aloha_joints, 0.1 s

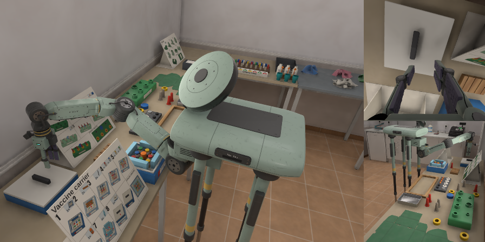R joints 12 117 -88 70 -65 101 45, 744 259 162, -1 0 -100, 27 -96 0, 46. Torso joints 599. Base. Camera -73 863 949, 28 -80 -53, -93 -37 7
[0.209, 2.037, -1.543, 1.225, -1.126, 1.756, 0.790, 0.38, 0.599, 0.000, 0.000, 0.000]

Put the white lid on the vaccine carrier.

[0.059, 2.016, -1.620, 1.033, -1.160, 1.756, 0.893, 0.38, 0.599, 0.000, 0.000, 0.000]
